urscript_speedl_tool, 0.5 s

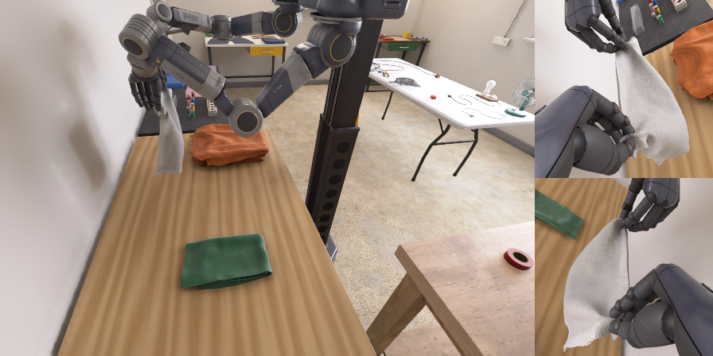R -367 322 928, 0 100 0, -10 0 -100, 0, tips 16 37 126, 23 52 126, 4 52 126, -13 47 122, -28 49 110. L -322 322 738, 0 100 0, 51 0 -86, 0, tips 16 -42 122, 21 -58 125, 4 -56 124, -12 -52 122, -28 -54 110. Base. Camera 1507, 2 62 78, 100 -4 0

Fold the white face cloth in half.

speedl(in_tool([-0.001, 0.002, 0.000, 0.00, 0.00, 0.00]), a=5) # right
rq_move(255) # right
set_thumb([0.000, 0.000, 0.000]) # right
set_index([0.000, 0.000, 0.000]) # right
set_middle([0.000, 0.000, 0.000]) # right
set_ring([0.000, 0.000, 0.000]) # right
set_little([0.000, 0.000, 0.000]) # right
speedl(in_tool([-0.001, 0.000, 0.001, 0.00, 0.00, 0.00]), a=5) # left
rq_move(255) # left
set_thumb([0.000, 0.000, 0.000]) # left
set_index([0.000, 0.000, 0.000]) # left
set_middle([0.000, 0.000, 0.000]) # left
set_ring([0.000, 0.000, 0.000]) # left
set_little([0.000, 0.000, 0.000]) # left
set_base([-0.232, 0.165, 0.004])
